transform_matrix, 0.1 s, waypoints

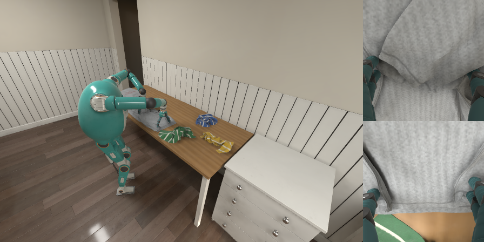R 478 25 825, 0 0 -100, 85 53 0, 126, tips 0 -75 145, 12 74 146, -12 74 146. L 299 329 827, 1 0 -100, 85 53 0, 126, tips 0 75 145, 12 -74 146, -12 -74 146. Base. Camera 314 -1281 1666, 22 82 -52, 97 -23 5
right matrix: -0.525 0.851 0.001 0.478 0.851 0.525 -0.002 0.025 -0.002 -0.001 -1.000 0.825; gripper: 0.126; thumb: 0.000 -0.075 0.145; index: 0.012 0.074 0.146; middle: -0.012 0.074 0.146
left matrix: -0.530 0.848 0.009 0.299 0.848 0.530 -0.005 0.329 -0.009 0.005 -1.000 0.827; gripper: 0.126; thumb: 0.000 0.075 0.145; index: 0.012 -0.074 0.146; middle: -0.012 -0.074 0.146
base: 0.000 0.000 0.000

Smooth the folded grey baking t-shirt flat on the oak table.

right matrix: -0.526 0.851 0.000 0.478 0.851 0.526 -0.002 0.026 -0.002 -0.001 -1.000 0.821; thumb: 0.000 -0.074 0.145; index: 0.012 0.073 0.146; middle: -0.012 0.073 0.146
left matrix: -0.533 0.846 0.008 0.299 0.846 0.533 -0.005 0.329 -0.009 0.004 -1.000 0.823
